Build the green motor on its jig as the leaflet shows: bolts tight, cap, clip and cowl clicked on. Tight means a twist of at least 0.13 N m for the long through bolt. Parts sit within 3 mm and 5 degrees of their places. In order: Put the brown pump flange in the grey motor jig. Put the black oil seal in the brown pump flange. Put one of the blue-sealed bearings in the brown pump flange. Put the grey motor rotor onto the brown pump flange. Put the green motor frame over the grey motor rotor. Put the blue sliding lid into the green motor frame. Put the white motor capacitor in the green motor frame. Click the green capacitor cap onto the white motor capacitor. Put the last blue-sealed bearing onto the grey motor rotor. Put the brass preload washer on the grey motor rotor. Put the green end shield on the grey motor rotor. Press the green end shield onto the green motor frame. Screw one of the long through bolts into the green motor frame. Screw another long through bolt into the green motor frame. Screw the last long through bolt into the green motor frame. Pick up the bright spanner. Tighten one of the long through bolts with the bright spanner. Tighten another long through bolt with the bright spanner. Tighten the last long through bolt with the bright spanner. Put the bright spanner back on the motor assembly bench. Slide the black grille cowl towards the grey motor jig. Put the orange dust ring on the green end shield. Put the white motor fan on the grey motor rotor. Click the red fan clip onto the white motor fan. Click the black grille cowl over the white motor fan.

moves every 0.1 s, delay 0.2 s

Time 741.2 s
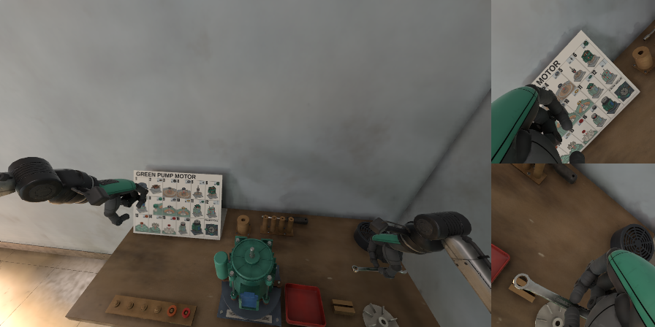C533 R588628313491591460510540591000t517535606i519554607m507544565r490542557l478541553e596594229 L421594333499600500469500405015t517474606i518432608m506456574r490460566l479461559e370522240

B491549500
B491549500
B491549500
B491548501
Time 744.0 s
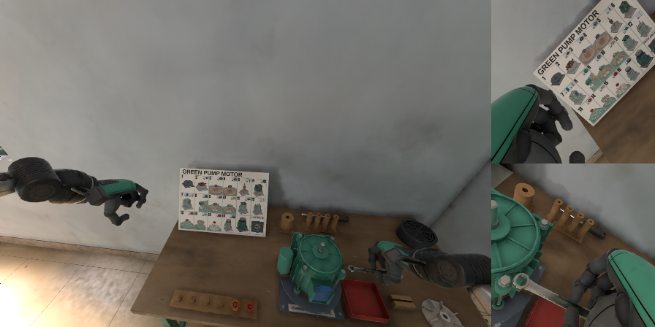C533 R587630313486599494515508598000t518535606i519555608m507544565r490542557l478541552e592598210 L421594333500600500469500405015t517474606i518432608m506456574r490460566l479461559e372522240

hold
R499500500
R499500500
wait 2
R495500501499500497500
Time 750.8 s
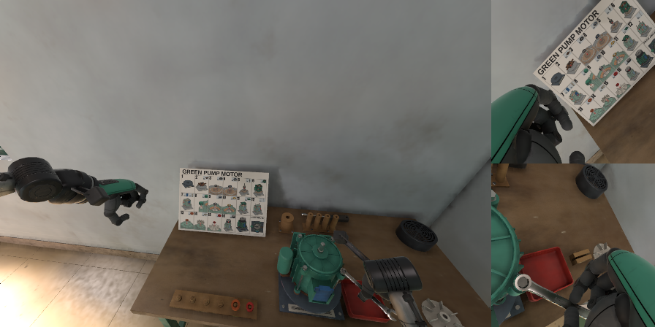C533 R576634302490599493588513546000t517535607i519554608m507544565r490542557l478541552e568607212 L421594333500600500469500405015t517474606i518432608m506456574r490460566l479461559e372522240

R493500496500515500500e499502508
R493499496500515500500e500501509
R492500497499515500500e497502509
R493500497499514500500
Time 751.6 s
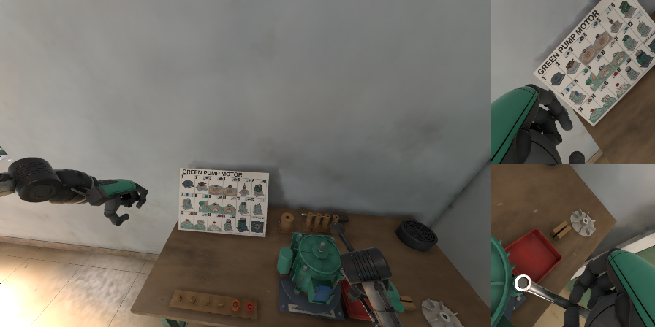C533 R571634299488599497598512513000t517535607i519554608m507544565r490542557l478541553e565608217 L421595333500600500469500405015t517474606i518432608m506456574r490460566l479461559e372522240

hold
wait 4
R498500499500505500500
R495500498500511500500
R493500498499514500500e477504508
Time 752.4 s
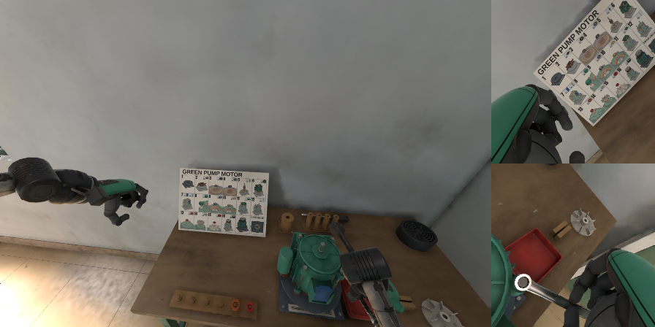C533 R571635299488599497599512512000t517535607i519554608m507544565r490542557l478541552e565609217 L421595333500600500469500405015t517474606i518432608m506456574r490460566l479461559e372522240

R492500499499513500500e467503507
R492500499500513500500e461502507
R493499499500513500500e464500507
Re478499505
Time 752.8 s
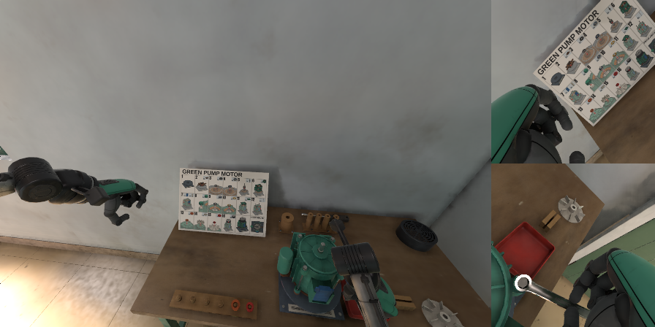C533 R568635299487599499599512493000t517535607i519554608m507544565r490542557l478541552e553610220 L421594333500600500469500405015t517474606i518432608m506456574r490460566l479461559e372522240

R498500500500503500500
R500500500
hold
hold
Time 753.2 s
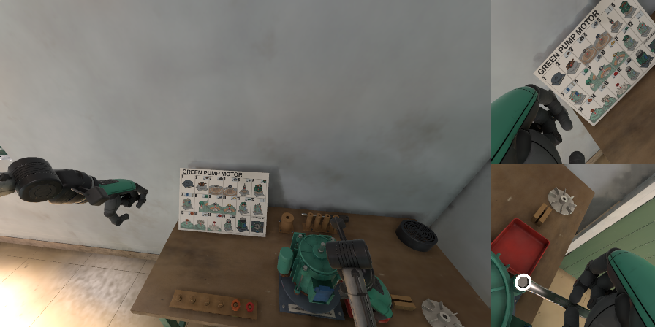C533 R567635299487599500598513486000t517535607i519554608m507544565r490542557l478541552e547609221 L421595333500600500469500405015t517474606i518432608m506456574r490460566l479461559e372522240

hold
R502499500500496500500
R504499500500493500500e513501496
R504500500500494500500
hold
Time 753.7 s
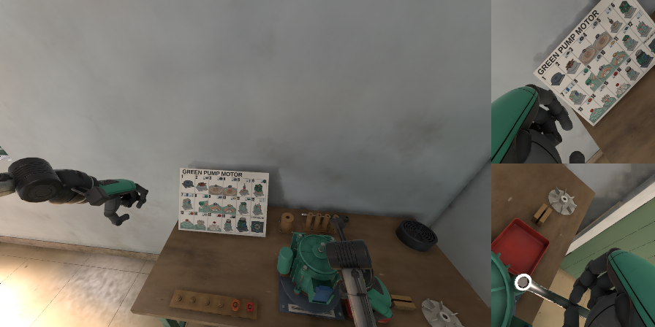C533 R567634299487599500598513488000t517535607i519554608m507544565r490542557l478541553e548609221 L421595333500600500469500405015t517474606i518432608m506456574r490460566l479461559e372522240

hold
hold
hold
R500498500499500500500
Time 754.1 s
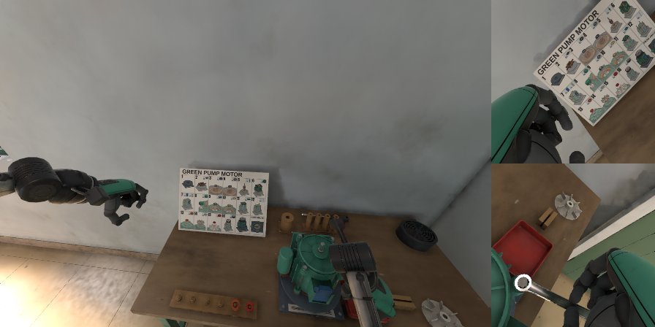C533 R568634299487599499599513493000t517535607i519554608m507544565r490542557l478541552e550610220 L421594333500600500469500405015t517474606i518432608m506456574r490460566l479461559e372522240

R500497500497500500500e492500506
R501497500496500500500e486500507
R500497500e485499507
R500498500498500500500e492499504
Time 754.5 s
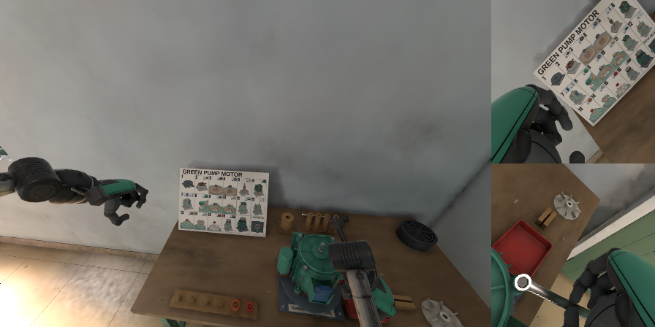C533 R568634299487599497599512493000t517535607i519554608m507544565r490542557l478541553e550610221 L421594333500600500469500405015t517474606i518432608m506456574r490460566l479461559e372522240

hold
hold
hold
R503500500500497500500
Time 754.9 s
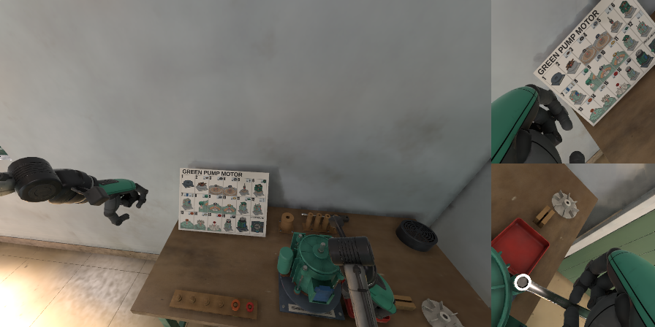C533 R568633299487599494599512493000t517535607i519554608m507544565r490542557l478541552e546609223 L421594333500600500469500405015t517474606i518432608m506456574r490460566l479461559e373522240

R505499501500492499500e514501495
R507499501501488499500e523501493
R508500501501486500500e523501491
R508500502500486501500e518500492
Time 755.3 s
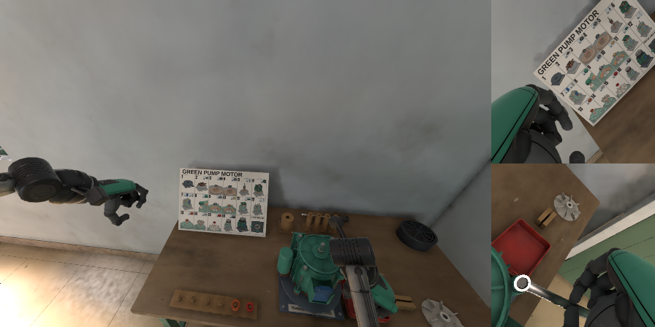C533 R569633299489599493599511499000t517535607i519554608m507544565r490542557l478541552e551610221 L421595333500600500469500405015t517474606i518432608m506456574r490460566l479461559e373522240

R508499502500486500500
R507499502500487500500
R506500502500489500500
R504498501498494499500
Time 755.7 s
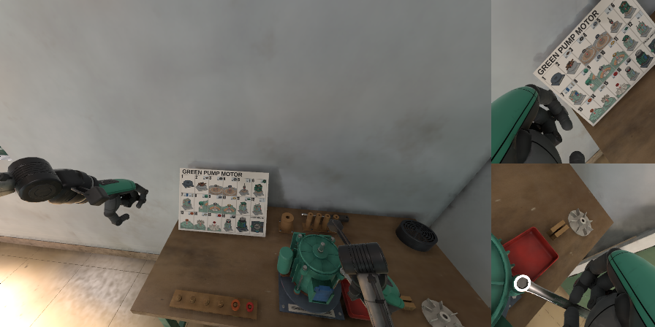C533 R572633299489599492598512517000t517535607i519554608m507544565r490542557l478541552e556610219 L421594333500600500469500405015t517474606i518432608m506456574r490460566l479461559e372522240

R502497501497498499500
R500496501495500498500
R499495502494500498500
R499494502494500497500e498501515
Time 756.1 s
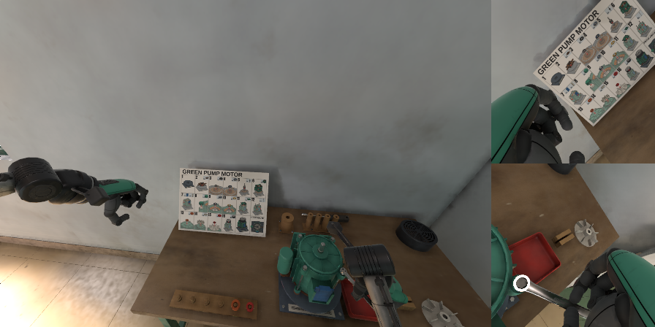C533 R574633300492599488596512526000t517535607i519554608m507544565r490542557l478541553e559609220 L421595333500600500469500405015t517474606i518432608m506456574r490460566l479461559e372522240

R499495502495500498500e492501512
R499496501496500499500e488501509
R499496501e488500506
R500498500500500500500e491500501
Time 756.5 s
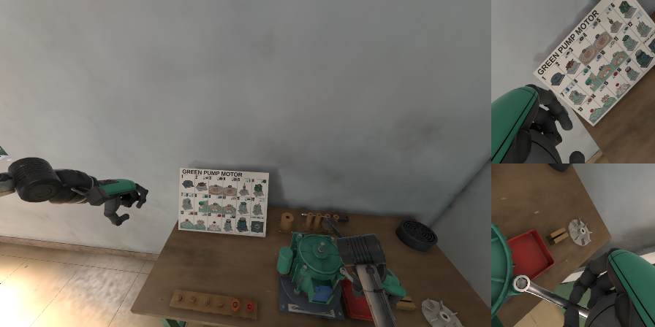C533 R573631300495598480596510526000t517535607i519554608m507544565r490542557l478541553e556610224 L421594333500600500469500405015t517474606i518432608m506456574r490460566l479461559e372522240

R501499500503500501500
R501500499506500502500
R501499498508500503500
hold
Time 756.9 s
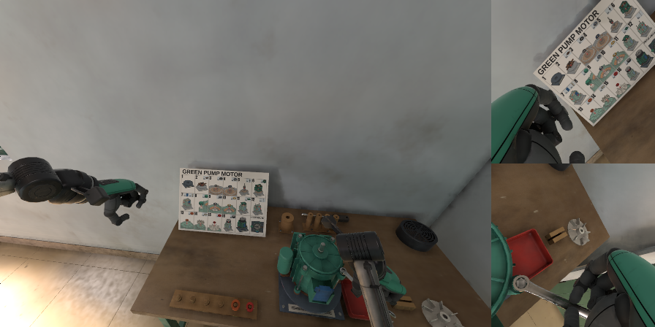C533 R573630300494598481596511526000t517535607i519554608m507544565r490542557l478541552e554610223 L421594333500600500469500405015t517474606i518432608m506456574r490460566l479461559e372522240

hold
hold
hold
R502501501501497501500t502505497
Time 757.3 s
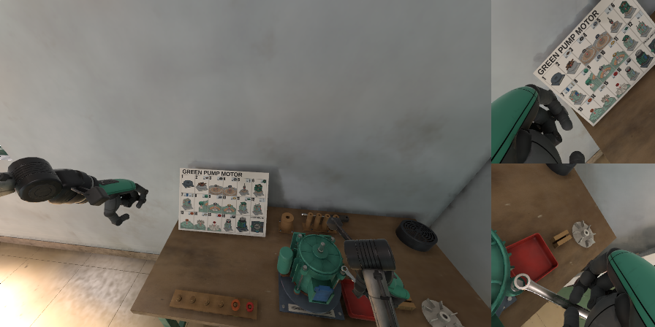C533 R573630300492599487596511526000t517535607i519554608m507544565r490542557l478541552e553610221 L421594333500600500469500405015t517474606i518432608m506456574r490460566l479461559e372522240

R504501501502493503500
R507502502504488505500
R509502504505484506500e520498486
R509502505505482506500e534496484
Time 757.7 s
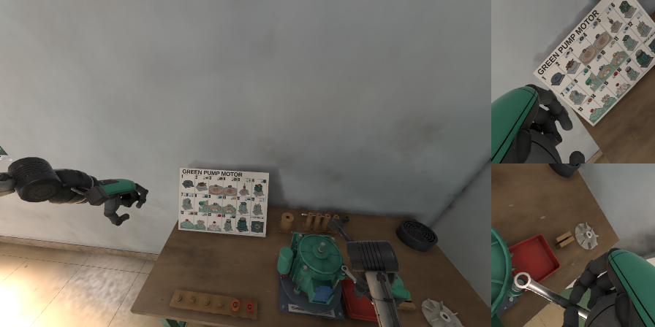C533 R574630301490599488594513532000t518535607i519554608m507544565r490542557l478541552e555609218 L421594333500600500469500405015t517474606i518432608m506456574r490460566l479461559e372522240

R509501505504481506500e542493485
R509501506503481505500e534493489
R508500508502481503500e525494495
R506500509501480501500
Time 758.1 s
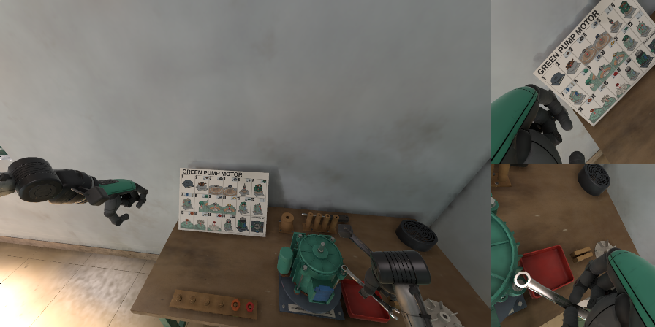C533 R577631303484598490581518556000t518535607i519554608m507544565r490542557l478541553e569607213 L421594333500600500469500405015t517474606i518432608m506456574r490460566l479461559e372522240

R506499509500480500500
R506499509500480500500
R506499510501480500500
R506500510501480500500
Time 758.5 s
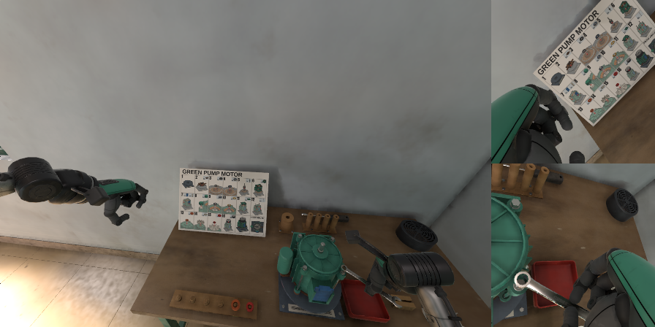C533 R580631306486598487565519573000t518535607i519554608m507544565r490542557l478541552e574606213 L421594333500600500469500405015t517474606i518432608m506456574r490460566l479461559e372522240

R505499510501480500500
R503499510500480501500
R502499510500480501500
R501500511500480500500
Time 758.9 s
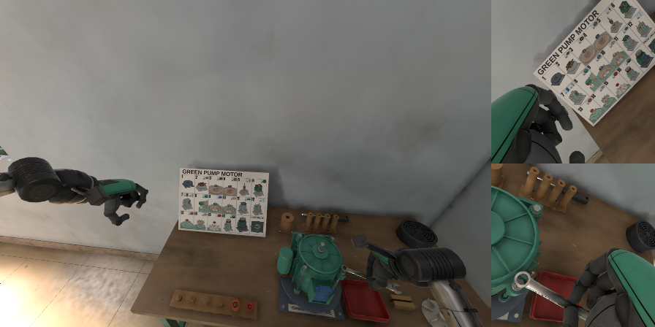C533 R582631310490598484539519590000t518535607i519554608m507544565r490542557l478541552e583603215 L421594333500600500469500405015t517474606i518432608m506456574r490460566l479461559e372522240

R501500511501480500500
R500500511501480500500
R501500511500480500500
R499499511500480500500
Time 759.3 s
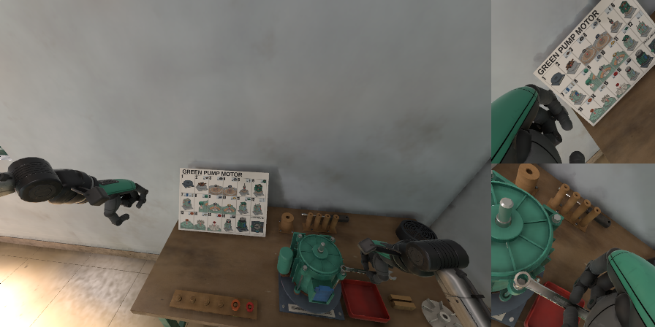C533 R583632314495598481512519597000t518535607i519554608m507544565r490542557l478541552e589601219 L421594333500600500469500405015t517474606i518432608m506456574r490460566l479461559e372522240

R498499511500480501500
R497499511501480501500
R496500510500480500500
R495500510500480500500
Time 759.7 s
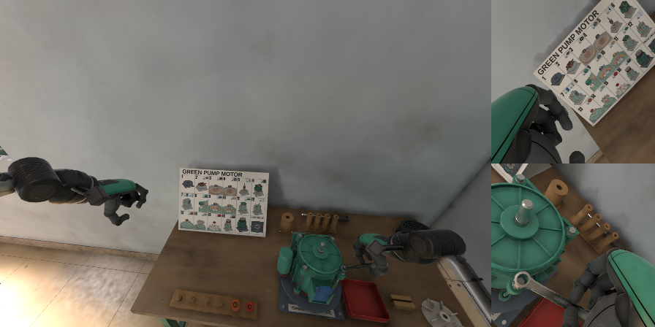C533 R583632319500598480484519597000t518535607i519554608m507544565r490542557l478541552e594598225 L421594333500600500469500405015t517474606i518432608m506456574r490460566l479461559e372522240

R496500510500480500500
R495500510501480501500
R494500509501480501500
R494500507501481500500
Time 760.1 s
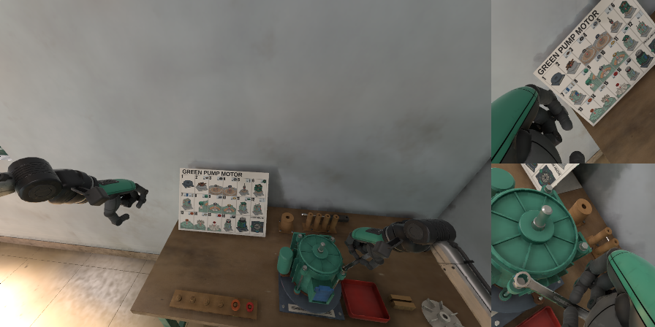C533 R581632323506598481458520589000t518535607i519554608m507544565r490542557l478541552e597596231 L421594333500600500469500405015t517474606i518432608m506456574r490460566l479461559e372522240

R494500506500482500500
R494500505500485500500
R495500505500488500500
R496501503500490500500
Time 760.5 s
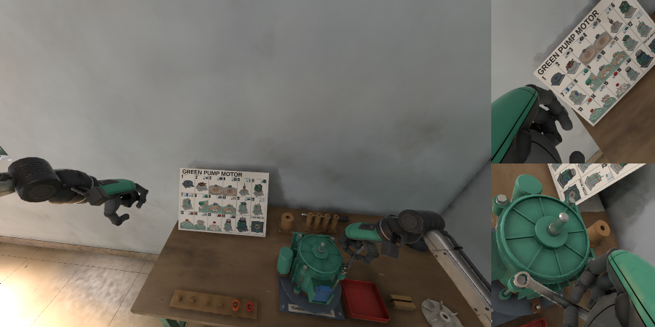C533 R579632326510598484438519576000t518535607i519554608m507544565r490542557l478541552e598594236 L421594333500600500469500405015t517474606i518432608m506456574r490460566l479461559e372522240

R497500502500493501500
R498500501500496501500
hold
hold
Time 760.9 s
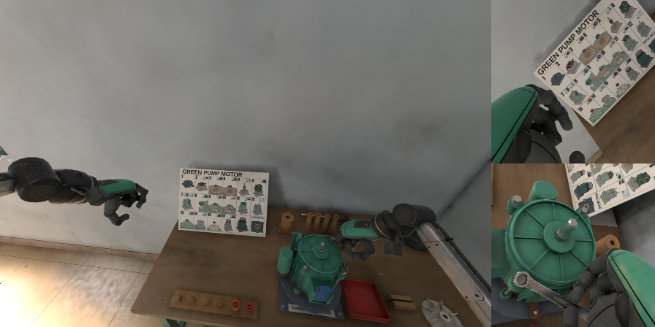C533 R577633327512598485427519566000t518535607i519554608m507544565r490542557l478541552e598593239 L421594333500600500469500405015t517474606i518432608m506456574r490460566l479461559e372522240

hold
R499500501499498498500
R498502502498496496500
R498502502t500506497i500497500
R498503500
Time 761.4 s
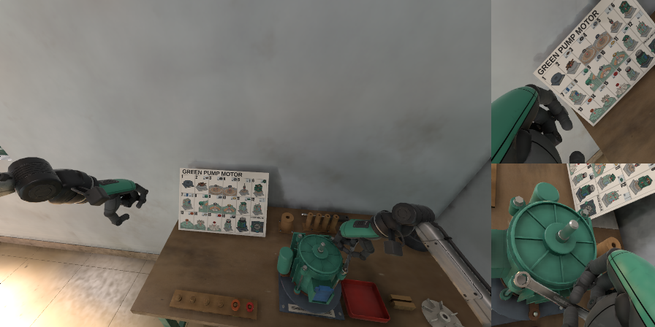C533 R577633328514598485426520564000t518535607i519554608m507544565r490542557l478541553e598593241 L421594333500600500469500405015t517474606i518432608m506456574r490460566l479461559e372522240

R500501500500501500500
R501501500
R501502500500501499500
R500502500500501499500
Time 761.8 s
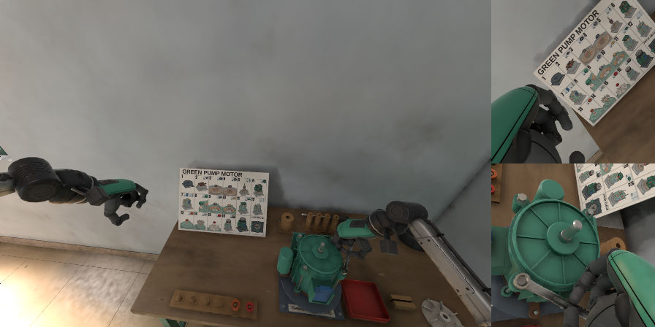C533 R577634328516597484426523563000t518535607i519554609m507544565r490542557l478541553e598593241 L421594333500600500469500405015t517474606i518432608m506456574r490460566l479461559e372522240

R500502499500502500500
R500502499500502500500
R501502498500504500500
R502501497500506500500
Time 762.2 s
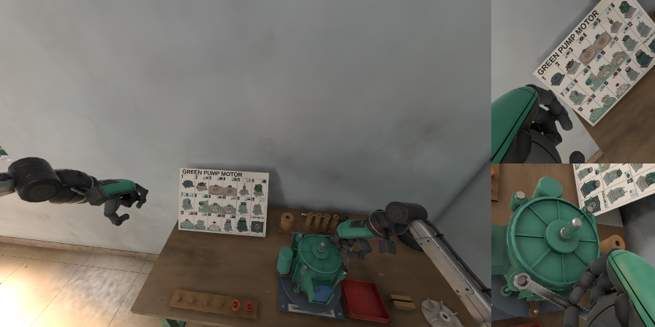C533 R577634328516597484427523565000t517535607i519554609m507544565r490542557l478541553e598593241 L421594333500600500469500405015t517474606i518432608m506456574r490460566l479461559e372522240

R504501496500510500500
R506500495500513500500
R507500494500515500500
R507499494500515500500
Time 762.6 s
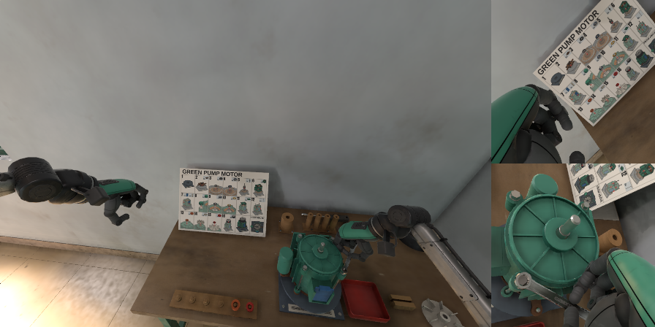C533 R578635327514597482434522572000t518535607i519554609m507544565r490542557l478541553e598594238 L421594333500600500469500405015t517474606i518432608m506456574r490460566l479461559e372522240

R506500493500515499500
R505500493500516499500
R504500493500516500500
R504500493500515500500
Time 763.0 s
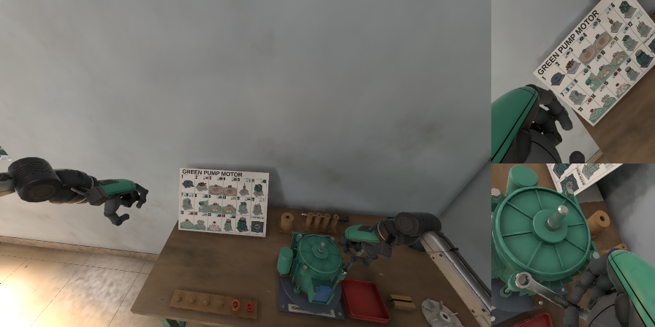C533 R580635324510597480451523584000t518535607i519554609m507544565r490542557l478541553e597595232 L421594333500600500469500405015t517474606i518432608m506456574r490460566l479461559e372522240

R504500492499515500500t501505497i501496498e494506489
R504500492499515500500
R503500492500515500500
R503499493500514499500
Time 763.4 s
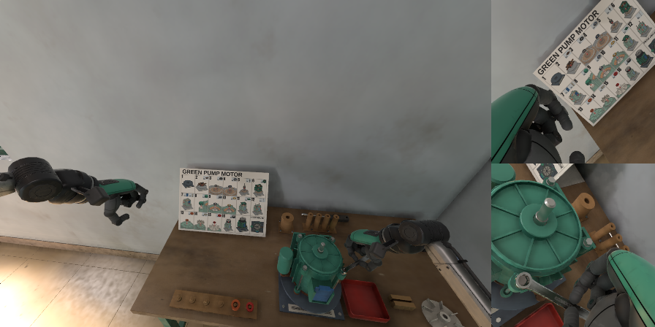C533 R582635321506597478468522592000t517535607i519554609m507544565r490542557l478541552e596596229 L421594333500600500469500405015t517474606i518432608m506456574r490460566l479461559e372522240

R502499495500509499500
R501500498500504500500
R500500500
hold
